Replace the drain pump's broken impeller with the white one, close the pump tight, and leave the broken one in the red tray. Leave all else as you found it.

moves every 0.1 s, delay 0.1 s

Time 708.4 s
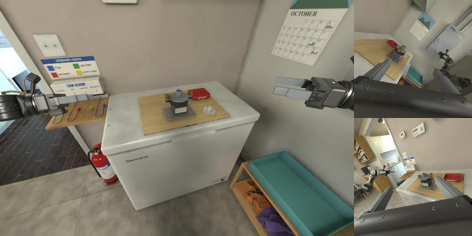C539 R572545344416507555555511583110e644593276 L421562356590507543542456420110e360589271

hold
R500497500 L500497500
R500490500e500491500 L500490500e500491500
R500482500e500482500 L500482500e500482500
R500474499e501475500 L500474499e500475500
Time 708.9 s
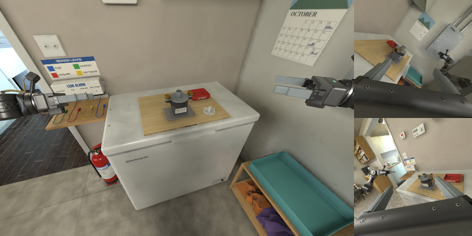C539 R572544344416507555555511583110e644592276 L421562356590507543542456420110e360588271

R500473499e501473500 L500473499e500475501
R500474500e501474500 L500474500e500475501
R500477500e500477500 L500477500e500477500
R500482500e498482500 L500482500e500480498
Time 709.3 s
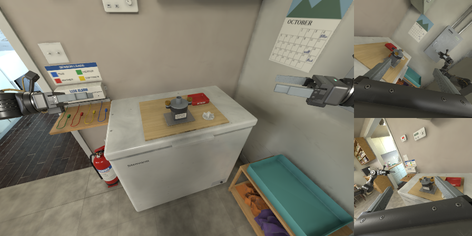C539 R572543344416507555555511583110e645592276 L421561356590507543542456420110e360589272

Re498491499 L500490500e501488498
hold
R500500500
hold
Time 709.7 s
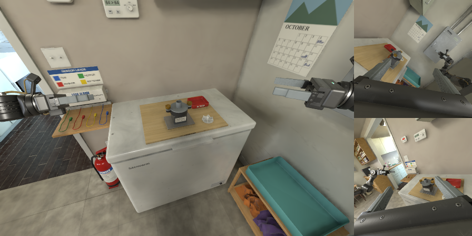C539 R572545344416507555555511583110e644593276 L421563356590507543542456420110e360589271

hold
hold
B503500498
B512500493
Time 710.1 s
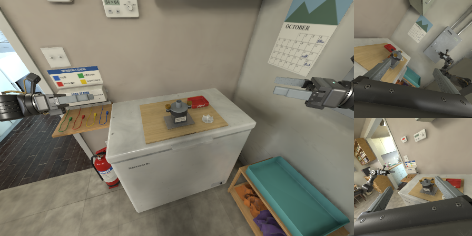C539 R573545344416507555555511583110e644593276 L421562356590507543542456420110e360589271

B526500485
B541499476
B551499470
L501502505 B557498467
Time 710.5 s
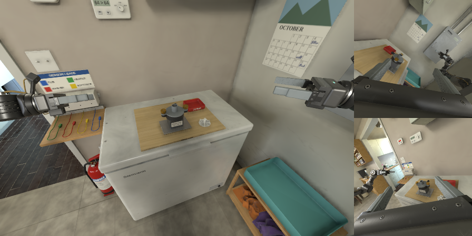C539 R573545344417507555555511583110e644593276 L421562356590507543542456420110e360589268

B558498468
B555498469
B549499473
B538499478
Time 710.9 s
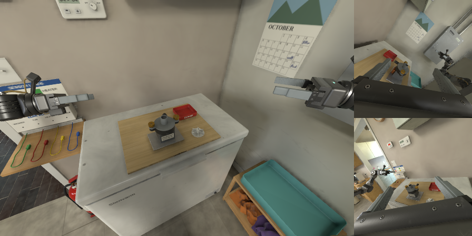C539 R573545344416507555555511583110e644593275 L421562356590507543542456420110e360589267

B525500486
L500498496
R500497494
hold
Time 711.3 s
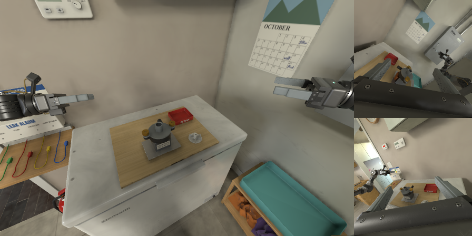C539 R572545344416507554555511583110e644592275 L421563356590507543542456420110e360589271

hold
L500502503
hold
hold
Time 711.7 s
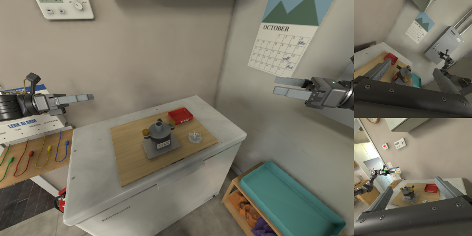C539 R572545344416507555555511583110e644593276 L421563356590507543542456420110e360589271

hold
hold
hold
hold
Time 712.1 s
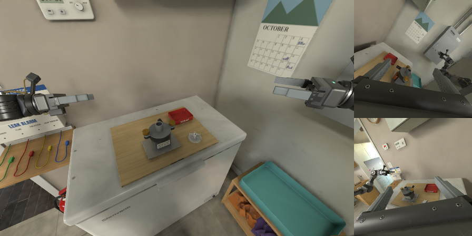C539 R572545344416507555555511583110e644593276 L421562356590507543542456420110e360589272

L505502501495500503460
L510504503490499507460
L517507506483498512460e500468516
L522510507479497516460e500456518
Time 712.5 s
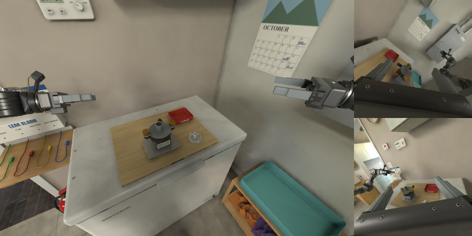C539 R572545344416507555555511583110e644593276 L423564357589516543545452425097e361586273

L523511507476495518460e502446520
L523512507476494519470e508441523
L523512506476492519500e514440525
L524513505476491519500e521439525
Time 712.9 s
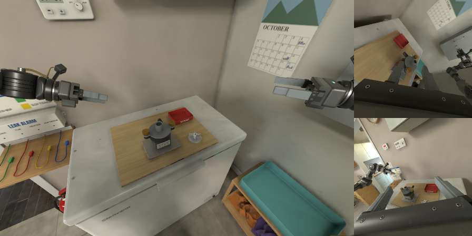C539 R572545344416507555555511583110e644593276 L432568360578550537562443446046e362567281

L524514503477490520500e529439525
L525514502478489520500e537440525
L526515500479488521500e545442524
L527516497480487521500e553444523
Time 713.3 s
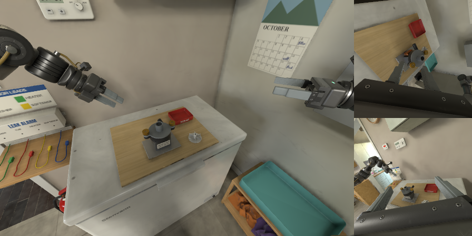C539 R572545344417507555555511583110e644593276 L442574361557578527582449473046e373543291

L528519494482486522500e560449521
L530520491483486523500e568455519
L532523487484485523500e576461517
L532524485486485523500e579469513
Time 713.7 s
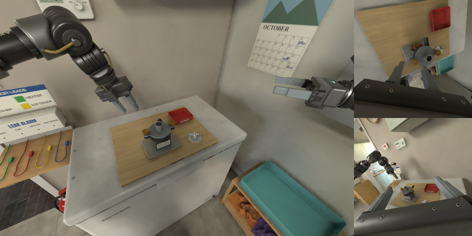C539 R572545344416507555555511583110e644593276 L454581358526596512596473500046e396523300

L527528486489488519500e569482509
L520529490492491514500e554493507
L510525494496495508500e530501504
L503519497e514502503
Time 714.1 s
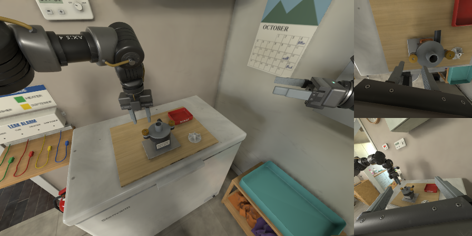C539 R572545344416507555555511583110e643593276 L464592354502600501598498518046e422515304

L500513499e503501501
L499508500500500500500e501500501
L500504499
L501503499
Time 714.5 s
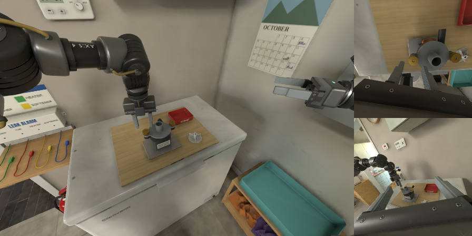C539 R572545344416507555555511583110e644593276 L464597353500600500598500519046e426515305

hold
hold
hold
hold
L499507501
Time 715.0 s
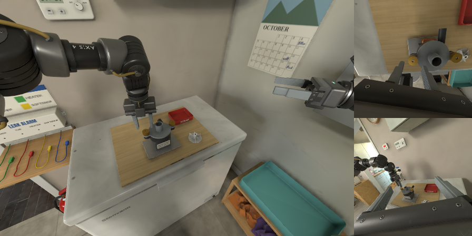C539 R572545344416507555555511583110e644593276 L465597353500600500598500519046e426515305

L499514503
L499519503
L499519502
L499517501
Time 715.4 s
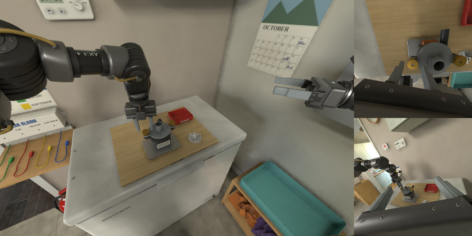C539 R572545344416507555555511583110e644593276 L464603354500600500598500519046e426518306

L500512500500500500460
L500507500500500500460
L500503500500500500460
L500500500500500500460
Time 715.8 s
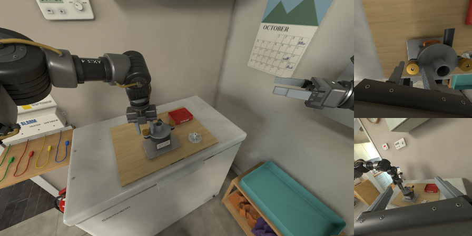C539 R572545344416507555555511583110e644593276 L464607354500600500598500519037e426522308

L500499500500500500470
hold
L500499500500496500500
L500499500500477500500
L500499500500455500500e499502500
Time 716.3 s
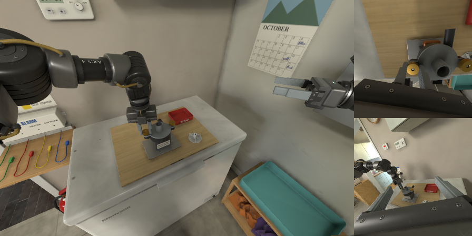C539 R572545344416507555555511583110e644593276 L464607354500600500598500520028e426522308

L500499500500442500500e501500500
L500499500500439500500e500498499
L500499500500440500500e499498499
L500499500500439500500e500498499
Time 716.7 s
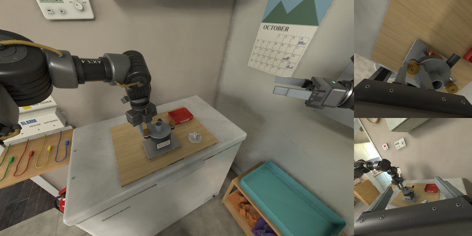C539 R572545344416507555555511583110e644593276 L464607354500600500563500578028e425522308

L500499500500439500500e499501500
L500499500500439500500e499500500
L500499500500438500500e501499500
L500499500500440500500e500500500
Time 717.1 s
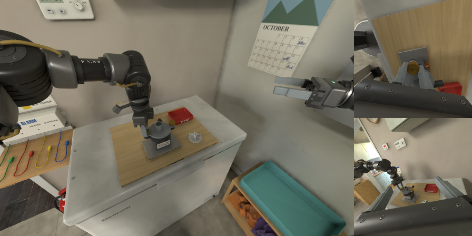C539 R572545344416507555555511583110e644593276 L464607354500600500484500599028e425522308

L500499501500440500500e499499499
L500499501500439500500e500500500
L500499501500439500500e501500500
L500499501500443500500
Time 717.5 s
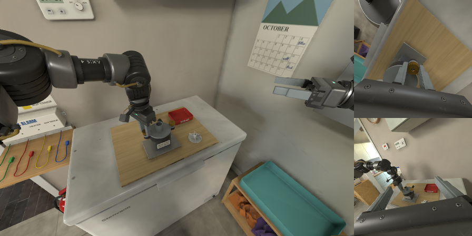C539 R572545344416507555555511583110e644593276 L464607354500600500417500555028e425522308

L500499501500462500500
hold
hold
hold
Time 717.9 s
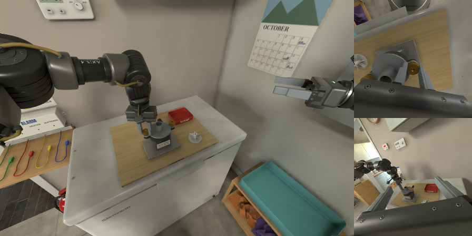C539 R572545344416507555555511583110e644592276 L464607354500600500400500504028e425524309

L500499501500500500513
hold
hold
hold
L500500500500505500500
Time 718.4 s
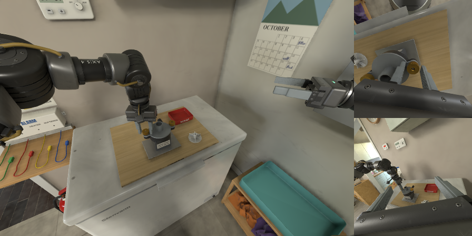C539 R572545344416507555555511583110e644592276 L464607354500600500400500503041e425524309

L500500499500525500500e502492497
L500500499500547500500
L499500499500560500500
L500500500500563500500e505486494
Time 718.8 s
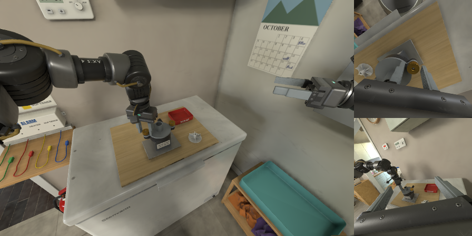C539 R572545344416507555555511583110e644593276 L464607354500600500406500534041e426521308

L500500500500563500500
L500500500500564500500
L500500500500564500500
L499500500500564500500
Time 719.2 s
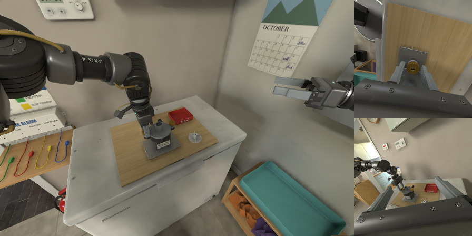C539 R572545344416507555555511583110e644593276 L464607354500600500465500594041e428517306

L499500499500564500500e502495497
L500500500500563500500
L500500500500564499500e499500500
L500499500500564500500e498500500
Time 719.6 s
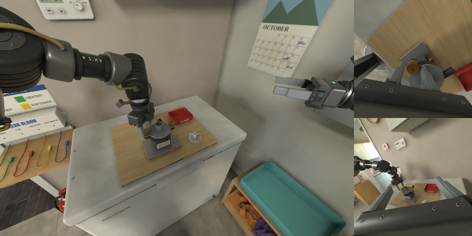C539 R572545344416507555555511583110e644593276 L464607354500600500549500587041e430514304

L499500500500564500500e497502501
L500500500500564500500e499501500
L500500500500564500500
L500500500500564500500e500499499
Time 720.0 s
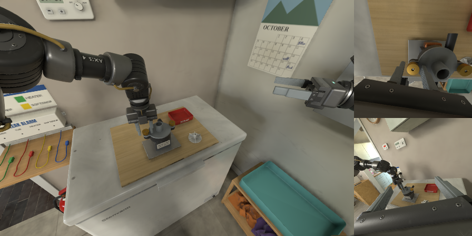C539 R572545344416507555555511583110e644593276 L464607354500600500598500518041e430514305

L500500500500564500500e498501500
L500500500500563499500e497502501
L499500500500563500500e499500500
L499500500500563500500e500499499
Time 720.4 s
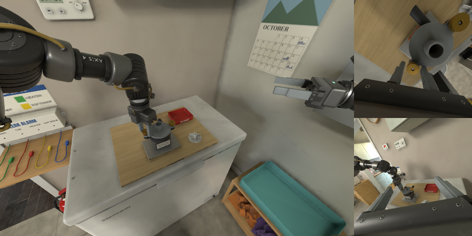C539 R572545344416507555555511583110e644593276 L464607354500600500577500436041e430514304

L500500499500563500500e500499500
L501499500500564500500e499500500
L500499500500564500500e500500500
L500500500500563500500e501499499
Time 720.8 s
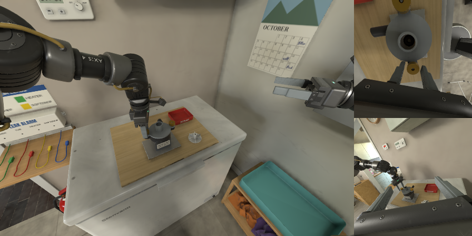C539 R572545344416507555555511583110e644593276 L464607354500600500500500400041e430514304

L500500500500563500500
L500500500500560500460
L500500500500540500500
L500499499500517500500
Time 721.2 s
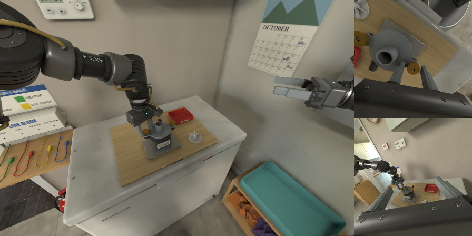C539 R572545344416507555555511583110e644593276 L464607354500600500425500434041e432512303

hold
L500500500
hold
L500500500500496500500
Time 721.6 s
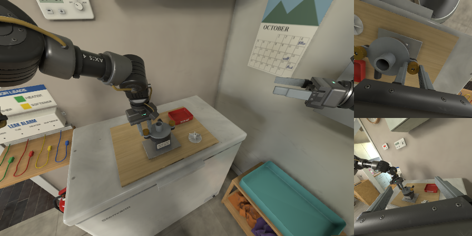C539 R572545344416507555555511583110e644593276 L464607354500600500415500447029e432511303

L500500500500476500500
L500500500500453500500
L500500500500439500500
L500500500500437500500
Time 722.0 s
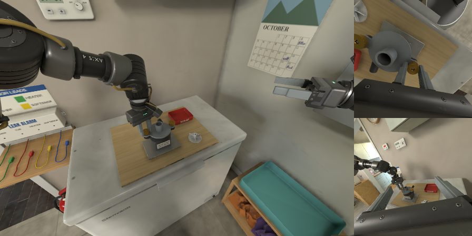C539 R572545344416507555555511583110e644593276 L464607354500600500436500424028e431512304

L500500500500436500500
L500500500500436500500
L500500500500436499500
L500500500500436500500
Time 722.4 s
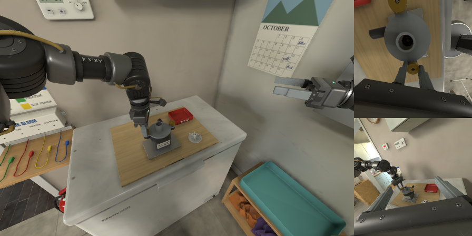C539 R572545344416507555555511583110e644593276 L464607354499600500517500401028e428518306

L500500500500437500500e495511504
L500500500500437500500e497506502
L500500500500437500500e499500500
L500500500500435500500e500498499
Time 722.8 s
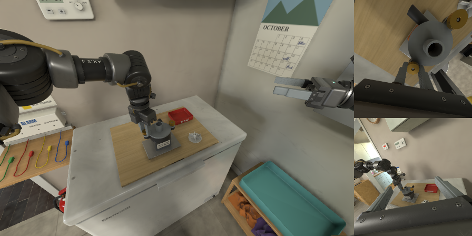C539 R572545344416507555555511583110e644593276 L464607354500600500586500449028e425522308

L500500500500436500500e500498499
L500500501500436500500e500500500
L500500501500436500500e500500500
L500500500500437500500e499502501
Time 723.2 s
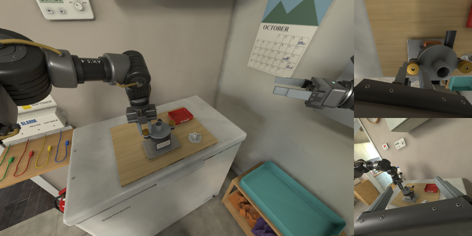C539 R572545344416507555555511583110e644593276 L464607354500600500594500534028e425522308

L500500500500437500500e500500500
L500500500500436500500e500499500
L500500500500436500500e501500500
L499500500500437500500e502500501
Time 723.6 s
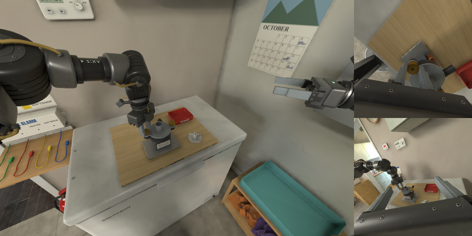C539 R572545344416507555555511583110e644593276 L464607354500600500534500594028e425522308

L499500500500436500500e501499500
L500500500500435500500e500501501
L500500500500436500500e501501501
L500500500500437500500e502500500
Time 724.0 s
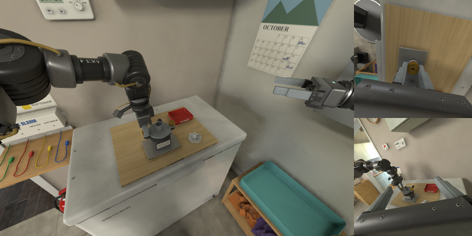C539 R572545344416507555555511583110e644593276 L464607354500600500449500586028e425522308

L500500500500436500500e501500500
L500500500500440500500
L500500500500460500500
hold
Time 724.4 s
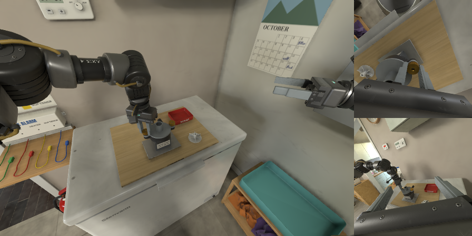C539 R572545344416507555555511583110e644593276 L464607354500600500402500519028e425523308

L500500500500496500500
hold
hold
hold
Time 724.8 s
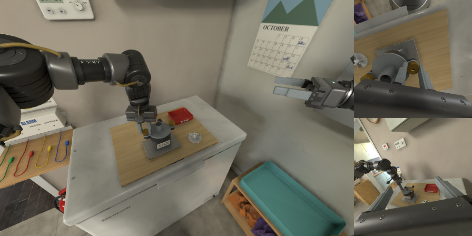C539 R572545344416507555555511583110e644593276 L464607354500600500400500503028e424524309

L500500500500501500513
hold
hold
hold
hold
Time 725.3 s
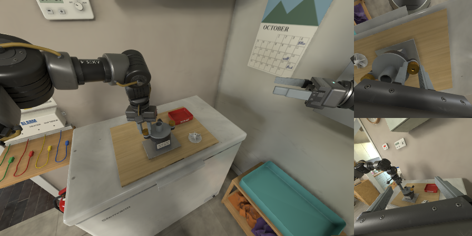C539 R572545344416507555555511583110e644593276 L464607354500600500400500504034e424524309

hold
L500500500500513500500
L500500500500536500500
L499500500500554500500e505487495
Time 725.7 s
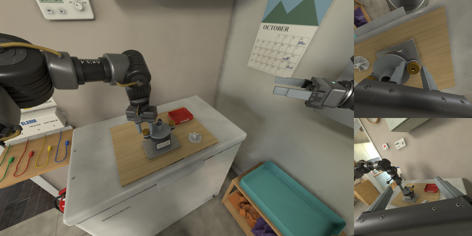C539 R572545344416507555555511583110e644593276 L464607354500600500401500516041e425524308

L499499499500561500500
L499499499500564500500
L500500500500564500500
L500500500500564500500e510485494
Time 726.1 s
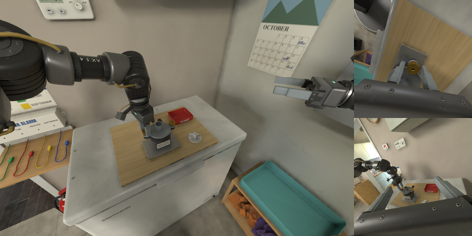C539 R572545344416507555555511583110e644592276 L464607354500600500446500584041e426518307

L500500500500564500500
L500499500500564500500e506491496
L500500499500564500500e501499499
L500500500500564500500e500500500
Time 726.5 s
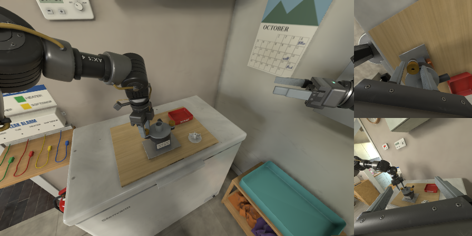C539 R572545344416507555555511583110e644593276 L464607354500600500530500595041e430514305

L499500500500563500500e499500500
L500500500500564500500e500500500
L500500500500563500500e500500500
L500500500500564500500e500499499
